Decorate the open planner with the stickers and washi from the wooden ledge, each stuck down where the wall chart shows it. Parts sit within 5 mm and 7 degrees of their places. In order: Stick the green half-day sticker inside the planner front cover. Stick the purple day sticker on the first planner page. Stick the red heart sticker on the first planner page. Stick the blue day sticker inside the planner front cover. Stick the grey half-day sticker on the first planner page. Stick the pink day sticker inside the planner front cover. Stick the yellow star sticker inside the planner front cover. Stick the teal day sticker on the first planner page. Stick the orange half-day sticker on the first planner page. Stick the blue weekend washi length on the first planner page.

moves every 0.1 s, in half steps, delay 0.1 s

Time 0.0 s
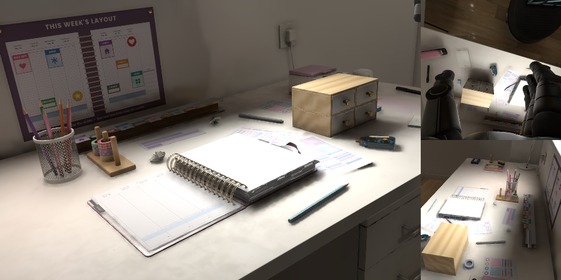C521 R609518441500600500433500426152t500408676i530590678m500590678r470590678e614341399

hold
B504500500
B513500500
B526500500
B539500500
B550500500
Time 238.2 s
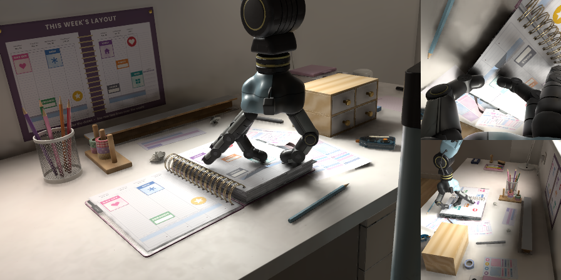C521 R524583430497600501404497527023t500476658i530622659m500522660r470623658e497408467

hold
hold
hold
hold
R500498500t500501500
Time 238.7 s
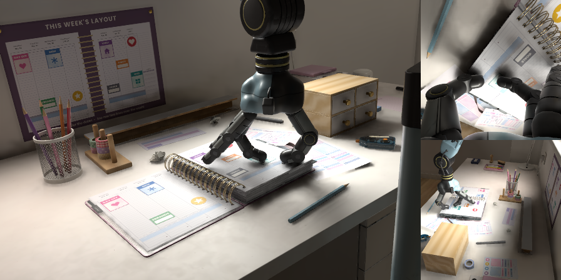C521 R524583431497600501404497527024t500475659i530622659m500522660r470623658e497408467

R498496501
R498496501t500501499
R500496500
R500496500
R500496500
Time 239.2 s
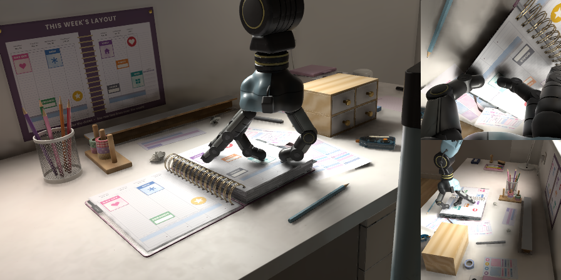C521 R524582431497600501404497527023t500476658i530622659m500522660r470623658e497407467

hold
R500498500
hold
hold
R510500512
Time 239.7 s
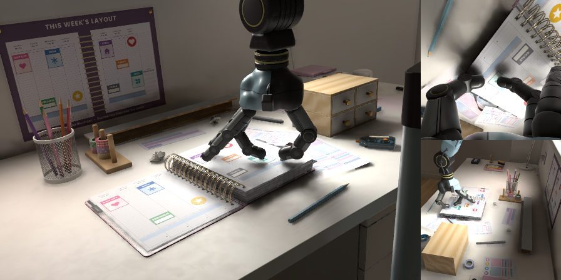C521 R524581431497600501404497527023t500476658i530622659m500522660r470623658e497406467

R516502525
R516504525
R509506513
R502506503
R500508500
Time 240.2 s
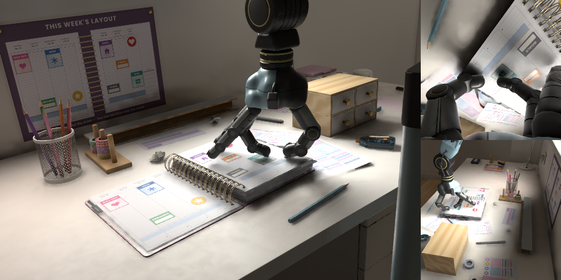C521 R526582435497600501404497527023t500476658i530622659m500522660r470623658e501406469

hold
hold
R497502499
R496502498
R495502496
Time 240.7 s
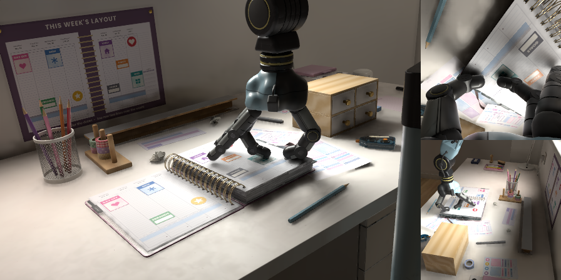C521 R526583435497600501404497527022t500476658i530622659m500522660r470623658e501407468

R494502494
R494500494
R494500494
hold
hold
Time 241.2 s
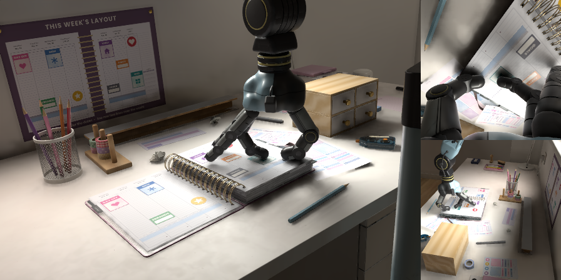C521 R525583434497600501404497527022t500476658i530622659m500522660r470623658e499407468

Rt500499501
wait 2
R504498502
R509496506
R509498506
R505502504
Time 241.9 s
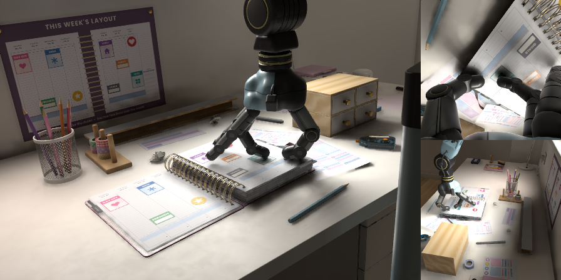C521 R526582435497600501404497527023t500475658i530622659m500522660r470623658e501406468

R501504502
R501504502
R501506502t500500499
R500506500
hold
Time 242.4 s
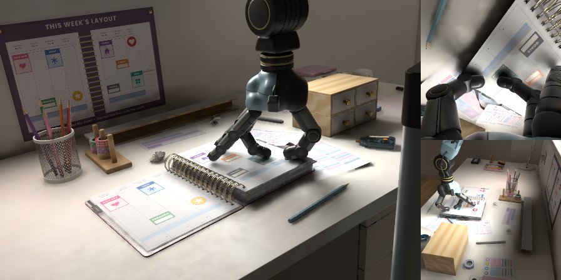C521 R527583435497600501404497527022t500476657i530622659m500522660r470623658e501407469

Rt500500501
hold
Rm500501500
hold
R497504499t500500502
R494504499
R493504497
R492504495
R492504495t500499502
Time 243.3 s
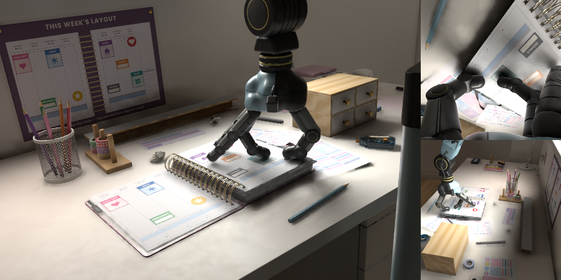C521 R526583435498600501404497527022t500476657i530622659m500522660r470623658e500407468

R492504495
hold
hold
hold
R499500498504500502500
